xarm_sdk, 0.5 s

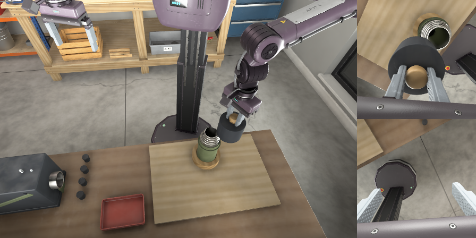R 406 -292 498, 0 0 -100, 0 -100 0, 110. L 423 230 305, 0 0 -100, -64 -77 0, 31. Base. Camera 901 136 860, -61 -13 -78, -22 97 2
right.set_servo_cartesian([406.5, -292.0, 497.9, 179.9, 0.1, 0.0])
right.set_gripper_position(850)
left.set_servo_cartesian([423.3, 229.8, 305.3, 180.0, -0.2, -40.0])
left.set_gripper_position(237)
base.move(0.0, 0.0, 0.0)

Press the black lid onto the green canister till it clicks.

right.set_servo_cartesian([406.8, -293.8, 497.0, 180.0, 0.1, 0.0])
left.set_servo_cartesian([426.4, 166.7, 305.1, 179.8, -0.1, -40.0])
left.set_gripper_position(3)
base.move(0.1, -0.2, 0.0)
